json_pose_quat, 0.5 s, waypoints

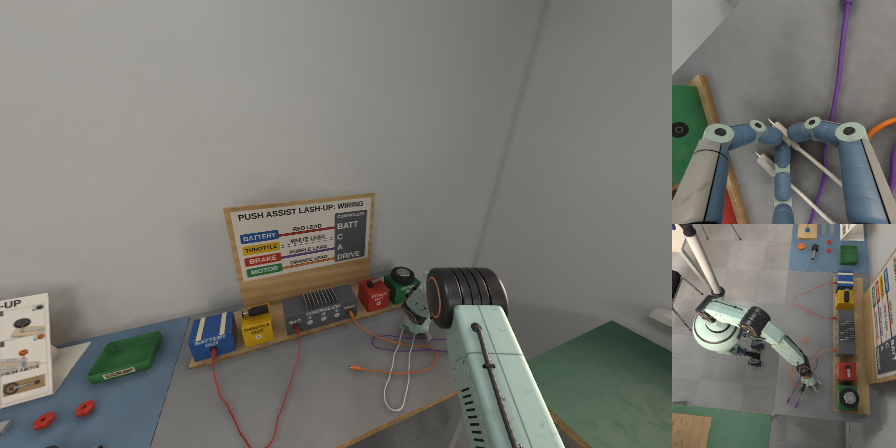R 576 -344 9, 33 -40 -85, -53 67 -52, 9, tips 0 -11 131, 13 6 133, -13 5 133. Base. Head -19 23. Camera 61 179 739, 87 -30 -39, -33 -94 0
{"arm": {"position": [0.576, -0.344, 0.009], "rotation": [0.092, -0.315, 0.910, -0.253], "gripper": 0.009, "thumb": [0.000, -0.011, 0.131], "index": [0.013, 0.006, 0.133], "middle": [-0.013, 0.005, 0.133]}, "base": [0.000, 0.000, 0.000], "head": [-0.337, 0.404]}

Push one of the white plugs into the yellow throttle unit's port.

{"arm": {"position": [0.576, -0.344, 0.018], "rotation": [0.095, -0.314, 0.909, -0.256], "gripper": 0.000, "thumb": [0.000, -0.007, 0.129], "index": [0.001, 0.001, 0.125], "middle": [0.000, 0.001, 0.125]}, "head": [-0.339, 0.402]}
